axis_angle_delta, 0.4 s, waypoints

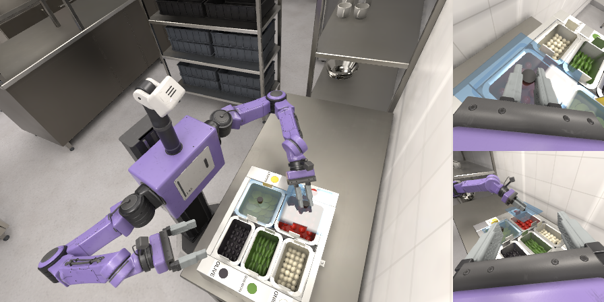R 364 -213 380, 50 85 -16, 86 -48 19, 94. L 535 134 203, 56 -61 -56, -73 -68 0, 24. Base. Camera 672 -308 1072, -47 43 -77, 79 60 -15

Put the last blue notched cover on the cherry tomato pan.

right position: 0.0 0.0 0.0
left position: -0.1 -2.2 -0.9; rotation: -0.09 -0.04 -1.00 3.0; gripper: 0.0
base: 0.0 0.0 0.0
